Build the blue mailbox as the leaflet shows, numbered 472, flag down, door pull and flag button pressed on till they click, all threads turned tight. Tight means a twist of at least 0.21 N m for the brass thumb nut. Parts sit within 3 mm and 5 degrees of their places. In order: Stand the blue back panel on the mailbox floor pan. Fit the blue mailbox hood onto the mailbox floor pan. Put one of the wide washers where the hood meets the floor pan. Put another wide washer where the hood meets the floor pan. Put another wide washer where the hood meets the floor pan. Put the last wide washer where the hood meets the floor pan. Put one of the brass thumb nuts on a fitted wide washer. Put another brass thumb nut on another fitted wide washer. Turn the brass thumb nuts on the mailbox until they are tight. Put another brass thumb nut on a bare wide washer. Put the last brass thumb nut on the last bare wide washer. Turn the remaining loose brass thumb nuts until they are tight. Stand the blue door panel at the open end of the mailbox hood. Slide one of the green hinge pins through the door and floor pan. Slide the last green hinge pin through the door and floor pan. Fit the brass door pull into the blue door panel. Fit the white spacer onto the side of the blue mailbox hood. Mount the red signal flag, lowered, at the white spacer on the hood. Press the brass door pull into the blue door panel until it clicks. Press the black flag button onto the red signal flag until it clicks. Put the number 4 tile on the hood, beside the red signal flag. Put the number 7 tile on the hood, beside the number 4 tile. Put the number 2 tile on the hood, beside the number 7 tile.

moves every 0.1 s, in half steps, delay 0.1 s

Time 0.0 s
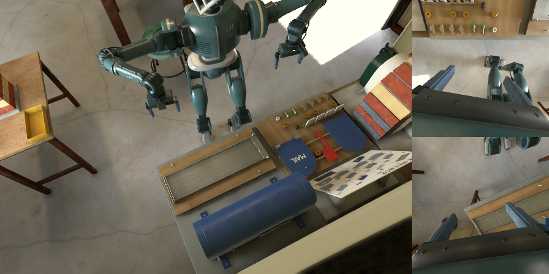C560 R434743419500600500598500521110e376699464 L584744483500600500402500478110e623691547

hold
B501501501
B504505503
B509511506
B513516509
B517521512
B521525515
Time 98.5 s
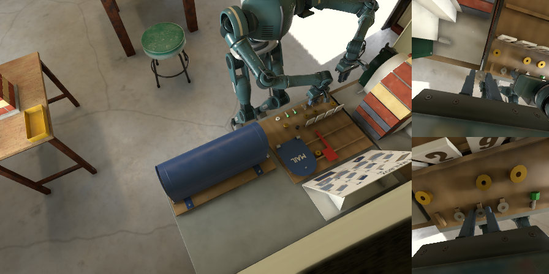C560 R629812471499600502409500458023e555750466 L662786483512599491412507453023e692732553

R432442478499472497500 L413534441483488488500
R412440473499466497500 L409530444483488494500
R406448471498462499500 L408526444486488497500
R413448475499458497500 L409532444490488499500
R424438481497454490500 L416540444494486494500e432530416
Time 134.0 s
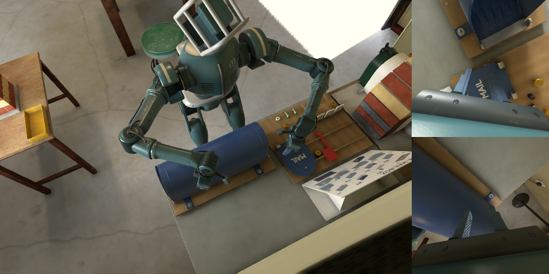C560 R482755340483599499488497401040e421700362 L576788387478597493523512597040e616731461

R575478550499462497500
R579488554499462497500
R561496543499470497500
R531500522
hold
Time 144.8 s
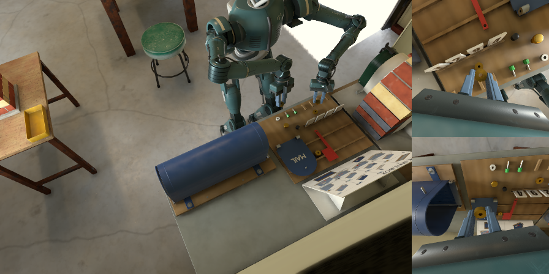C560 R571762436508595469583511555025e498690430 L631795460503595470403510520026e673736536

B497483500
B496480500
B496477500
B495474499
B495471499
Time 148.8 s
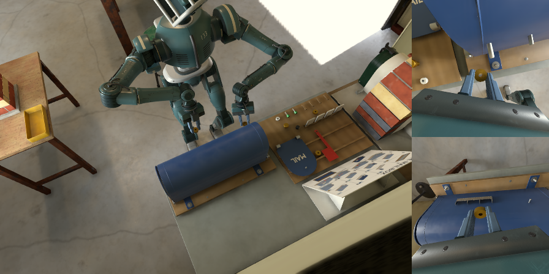C560 R463766403507595469586509550025e384697411 L528797427516593469401515494026e573746491

R418558445503506497500 L463528472485438512500e451540465
R423562447501506496500 L489510490480418525500e475536499
R426568450502506494500 L501500498486440522500
R432574452502506494500 L500500500495476509500
R439576457502506494500
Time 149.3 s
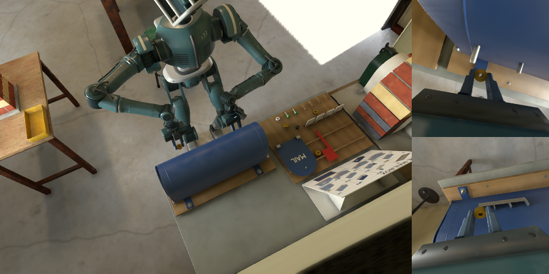C560 R444780390509595471589505546025e369705417 L521802422523592468415503447026e566753488

R449570465502504494500 L500500500500500500500
R462560476502502494500
R476550485501502496500
R487536493
R497522497
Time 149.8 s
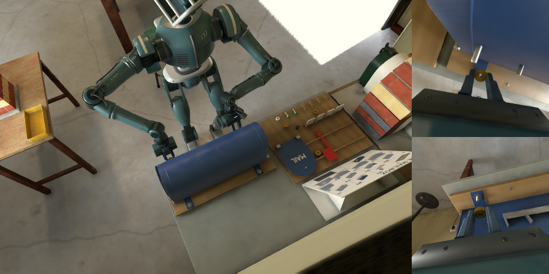C560 R431799381513595473591500542025e363713421 L521802422523592468416502445026e566753488

R501510498
Re496510501
hold
hold
hold
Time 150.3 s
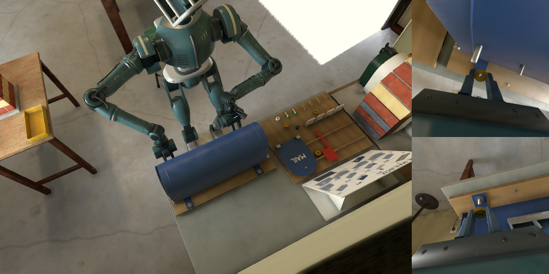C560 R431801381513595473591500542025e363715421 L521802422523592468416502445026e566754488

hold
hold
R500504500 L501506503
R501508503 L501512503
R501514503 L501516503
R500518500 L500516500
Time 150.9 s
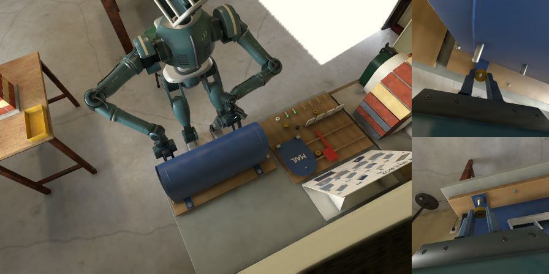C560 R431803381513595473591500542025e363715420 L522804422523592468416502445026e566754489

R498516499 L500516500
R500514500 L500516500
R500516500 L500516500
R500520500 L500518500
R500518500 L500516500
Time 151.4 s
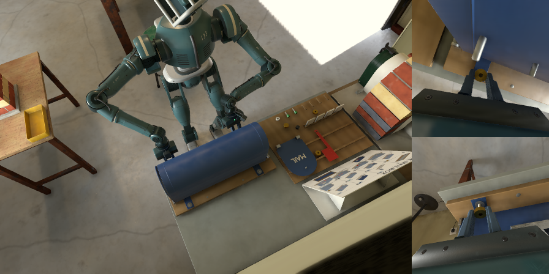C560 R431807381513595473591500542025e364716420 L522808422523592468416502445026e565756489

R500512500 L500512500
L501506498
R502500501501500498500
hold
hold
R502500501505542487500 L501500498505526491500
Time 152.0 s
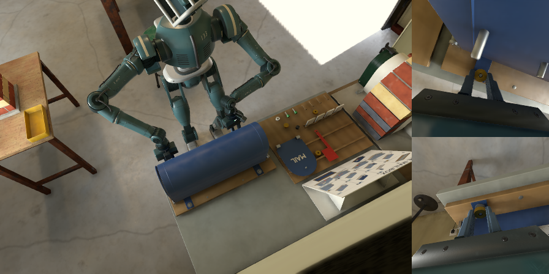C560 R431809381513595473591500542025e365717419 L521810422523592468416502445026e565757490

R502502501511582476500 L501500498511552481500e509472486
R502502501513600471500 L501500498515564476500
R502502501513594471500 L501500498515562476500
R502502501509562480500 L501500498510540484500
R500502500503518492510 L501500498502510494510
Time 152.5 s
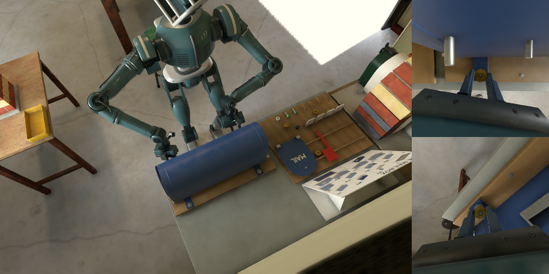C560 R431809381512595473594480474027e364721420 L522810422523592468403519487027e567751487

R500502500495464509507 L501500498492464512507
R498502499491422520500e504486495 L501500498482424526500e490530516
R501500498489402526500 L500500500478406532500
R501498498488398528500 L501500498477402534500
R500500500487398529500 L500500500476402536500e481542523
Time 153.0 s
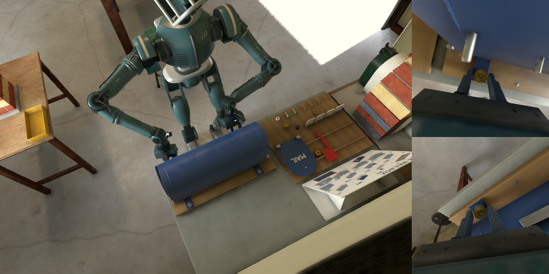C560 R431809381513595473597494525033e365718419 L522810422523592468420499440034e564758491

R500500500485398529500 L502500501476402536500
R500500500485396529500 L500498500476402536500
R498500499489410526490e508482494 L500500500480414531490e476536519
R500500500498480506500 L500500500496480505500
R500500500508556484500 L500500500512552479500
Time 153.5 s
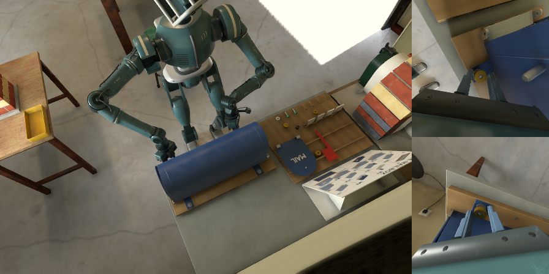C560 R431809381513595473545519587028e366715418 L522810422522592468492469405030e559767495

R500500500512594472500 L500500500520592467500
R500500500513602471500 L498500499523600466500e528454476
R500500500514602473500 L500500500524600464500
R500500500514602473500e497510503 L500502500524598464500
R502500501513602471500 L499502502524598464500
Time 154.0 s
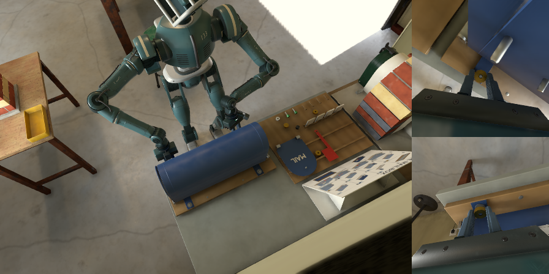C560 R431809381512596473597494524026e364719420 L522810422523592468419499441026e565756489

R500500500512596472500 L499502502522592468500
R500500500509562480500 L499500502514560479500
R500502500503520492510 L500500500505518493510
R500502500495464509507 L500500500492464510507e495510502
R500500500488422521500 L500498500482424526500
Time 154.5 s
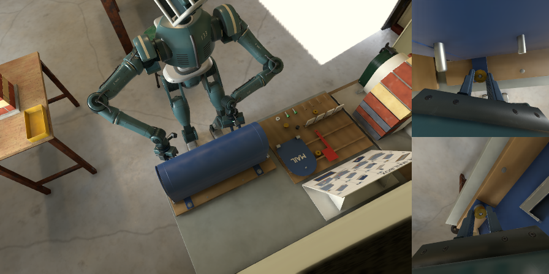C560 R431809381513596473594480473035e364720420 L522810422522592468403519487034e567751487

R500498500486400527500e504482495 L500498500477404534500
R500500500487398529500 L503500499477400534500
R500500500487398529500 L503500499477400534500e480542520
R500500500488396528500 L501500498476402536500
R500500500488396528500 L500498500476402536500
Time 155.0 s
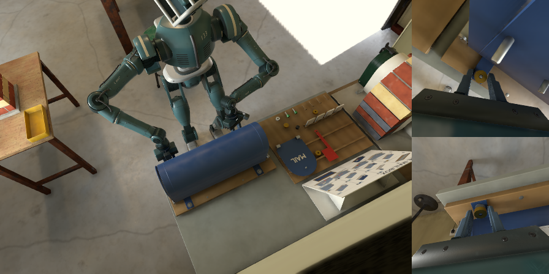C560 R431809381513595473581505558034e365717419 L522810422523592468448484416034e562763493

R500500500489412526490e511484493 L502500501480414531490e476536519
R501500498496480505500 L500500500495482507500
R500500500505554485500 L498500499511554481500
R502500501511594474500 L498500499520592467500
R502500501515602471500 L498500499524598464500e525452473
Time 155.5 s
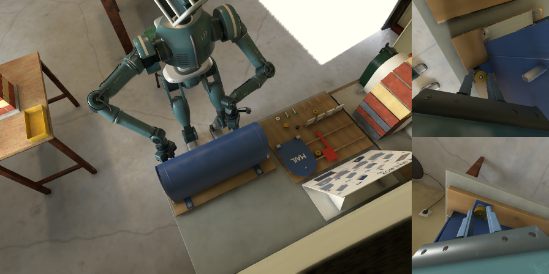C560 R431809381513595473569511572027e365717419 L522810422523592468464477410028e562763494

R502500501515604471500 L498502499524600464500
R500502500513604471500 L500502500524598464500
R500502500513602471500e494508504 L499502502523598466500
R500500500512594472500 L499500502522592468500
R500500500509562482500 L499500502514560478500
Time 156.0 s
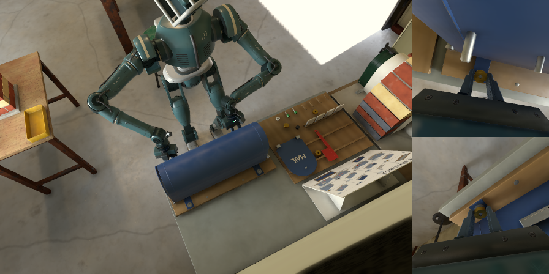C560 R431809381513595473598484488027e364720420 L522810422522592468405513472027e567752488

hold
R500500500
hold
R500500500498498499507 L499500502500498500507
R500500500497486503500 L499500502497486503500e500498500
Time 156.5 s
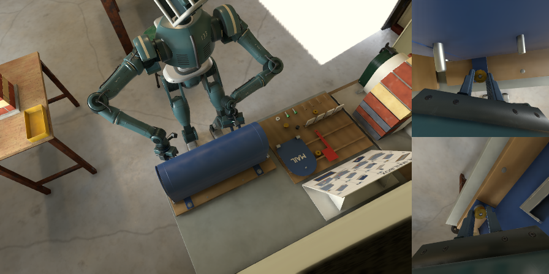C560 R431809381513595473593479470029e364720420 L522810422523592468403520490031e567751487

R500500500495474507500 L500498500495474509500
R501500498497468509500 L501498498493468513500
R500500500497466509500 L503500499492468512500
R500500500497466509500 L502500501492468510500
R500500500495462509500 L499500502492464512500
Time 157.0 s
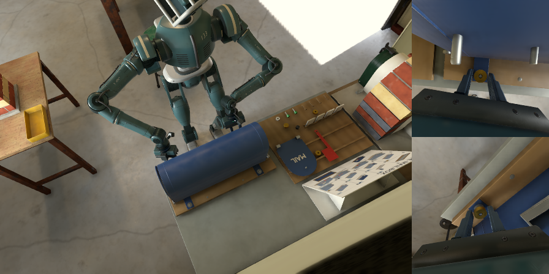C560 R431809381513596473599486497034e364719420 L522810422523592468408510463034e566753489

R500500500492438516500 L499500497486440521500
R500500500489414524500 L501500498481416529500e485534518
R500500500488402528500 L500500500479406535500
R501498498485398529500 L500500500476404536500
R500500500485398529500e509482493 L500500500476402536500e477542524
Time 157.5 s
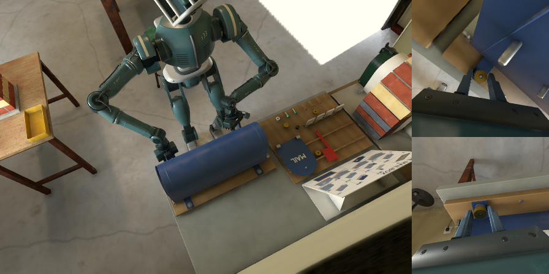C560 R431809381513595473581505559034e365717419 L522810422523592468448484416034e563760492

R500500500489412526490 L503498499481414529490
R500500500498480506500 L501500498496480505500
R500500500508556484500 L500502500511554481500
R500500500512594472500 L498500499520592469500e529458478
R502502501513602471500 L497500501524600464500
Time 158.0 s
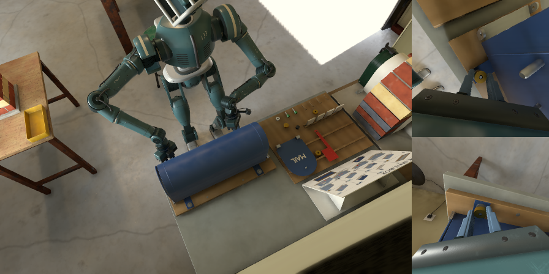C560 R431809381513595473576508565026e365717419 L522810422523592468455480413028e562763493

R502502501515602471500 L497500501524600464500
R502500501515602471500e497510503 L497502501523598466500e519454477
R502500501515602471500 L499502502523598466500
R502500501512596472500 L499502502522592468500
R500500500507562481500 L499500502514560478500
